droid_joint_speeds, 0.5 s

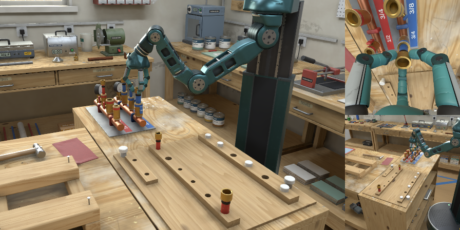R joints 49 49 96 -14 -106 -166, 412 -411 171, 2 -1 -100, -34 94 -1, 28, tips 0 -21 151, 20 11 151, -20 12 152. Torso joints 625. Base. Camera 1510 380 594, -81 -46 -37, -50 87 3

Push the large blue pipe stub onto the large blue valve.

[-0.05, 0.16, -0.05, -0.01, -0.08, -0.04, 0.59, 0.000, -0.033, 0.002, 0.028, 0.017, 0.003, -0.026, 0.017, 0.002, 0.000, 0.000, 0.000, 0.000]
